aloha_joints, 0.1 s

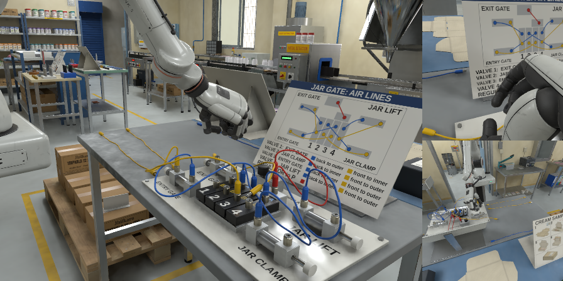R joints 27 25 124 -40 -22 78, 641 -173 126, 31 36 -88, 77 -64 1, 11, tips 24 43 155, 25 90 156, 9 62 106, -14 57 94, -30 55 84. Torso joints 582. Base. Camera -2 -849 390, 63 72 -29, 76 -65 2
[0.465, 0.439, 2.159, -0.702, -0.378, 1.361, 0.08, 0.024, 0.043, 0.155, 0.025, 0.090, 0.156, 0.009, 0.062, 0.106, -0.014, 0.057, 0.094, -0.030, 0.055, 0.084, 0.582, 0.000, 0.000, 0.000]

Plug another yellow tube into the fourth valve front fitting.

[0.416, 0.557, 2.091, -0.662, -0.426, 1.303, 0.08, 0.025, 0.044, 0.155, 0.025, 0.089, 0.156, 0.009, 0.062, 0.106, -0.014, 0.057, 0.094, -0.030, 0.055, 0.084, 0.582, 0.000, 0.000, 0.000]
